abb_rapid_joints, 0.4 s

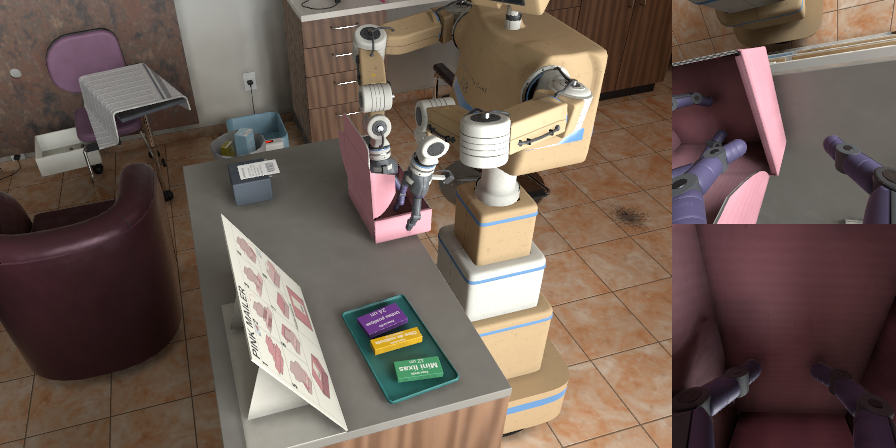R joints 90 -4 -108 82 -58 3 -4, 356 29 908, -1 24 -97, -100 -3 1, 45, tips 0 -29 147, 0 32 148. L joints 101 33 -104 127 -67 -9 87, 344 164 984, 18 -20 -96, 11 98 -18, 70, tips 0 44 146, 0 -42 146. Torso joints 567. Base. Camera 779 1359 1924, -17 -78 -61, -97 25 -5
T_ROB_R: MoveAbsJ [89.8,-4.1,-108.5,82.1,-57.7,3.0,-4.2], vmax, fine, tool0;
T_ROB_R: g_MoveTo 44.6;
T_ROB_R: Set_thumb [0.0,-29.1,146.7];
T_ROB_R: Set_index [0.0,32.1,147.9];
T_ROB_L: MoveAbsJ [101.1,33.4,-103.9,127.4,-67.3,-9.0,87.3], vmax, fine, tool0;
T_ROB_L: g_MoveTo 70.1;
T_ROB_L: Set_thumb [0.0,44.2,145.9];
T_ROB_L: Set_index [0.0,-42.4,146.4];
Set_torso [567.1];
Set_base [0.0,0.0,0.0];

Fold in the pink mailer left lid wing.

T_ROB_R: MoveAbsJ [90.0,-6.5,-110.3,70.7,-56.7,9.1,-11.2], vmax, fine, tool0;
T_ROB_R: g_MoveTo 42.8;
T_ROB_R: Set_thumb [0.0,-29.8,145.9];
T_ROB_R: Set_index [0.0,30.0,146.7];
T_ROB_L: MoveAbsJ [101.8,43.0,-106.1,122.9,-71.1,-3.2,77.3], vmax, fine, tool0;
T_ROB_L: Set_thumb [0.0,43.8,145.9];
T_ROB_L: Set_index [0.0,-42.8,146.4];
Set_base [0.0,0.2,0.0];
